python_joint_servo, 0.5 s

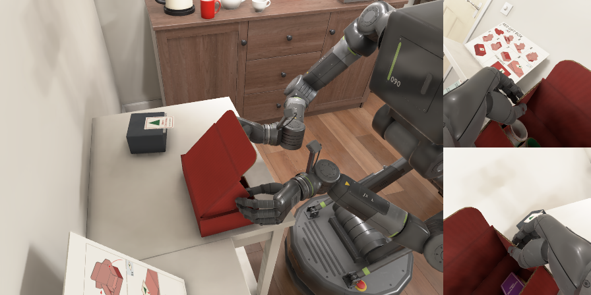R joints 33 21 -58 103 -55 -74 156, 575 -93 887, 93 36 -12, 37 -90 22, 0, tips 21 42 122, 21 55 124, 4 53 125, -12 47 119, -28 52 109. L joints 24 20 -46 106 -57 -65 151, 574 121 886, 93 -35 -13, -37 -90 -22, 7, tips 17 -33 123, 21 -56 126, 5 -54 124, -12 -51 120, -27 -53 109. Torso joints 235. Base. Camera 736 518 1444, -20 -71 -68, -96 27 0
right.servo_j([0.577, 0.366, -1.005, 1.801, -0.953, -1.297, 2.718])
right.gripper.move(0.000)
right.move_thumb(0.021, 0.042, 0.122)
right.move_index(0.021, 0.055, 0.124)
right.move_middle(0.004, 0.053, 0.125)
right.move_ring(-0.012, 0.047, 0.119)
right.move_little(-0.028, 0.052, 0.109)
left.servo_j([0.427, 0.344, -0.796, 1.842, -1.003, -1.132, 2.635])
left.gripper.move(0.007)
left.move_thumb(0.017, -0.033, 0.123)
left.move_index(0.021, -0.056, 0.126)
left.move_middle(0.005, -0.054, 0.124)
left.move_ring(-0.012, -0.051, 0.120)
left.move_little(-0.027, -0.053, 0.109)
torso.move(0.235)
base.move(0.000, 0.000, 0.000)

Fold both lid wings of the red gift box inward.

right.servo_j([0.578, 0.368, -1.006, 1.800, -0.943, -1.288, 2.716])
right.move_thumb(0.017, 0.069, 0.107)
right.move_index(0.020, 0.042, 0.118)
right.move_middle(0.005, 0.039, 0.118)
left.servo_j([0.407, 0.356, -0.796, 1.875, -1.003, -1.141, 2.624])
left.gripper.move(0.016)
left.move_thumb(0.015, -0.032, 0.124)
left.move_index(0.021, -0.063, 0.125)
left.move_middle(0.004, -0.062, 0.125)
left.move_ring(-0.013, -0.063, 0.121)
left.move_little(-0.028, -0.064, 0.109)
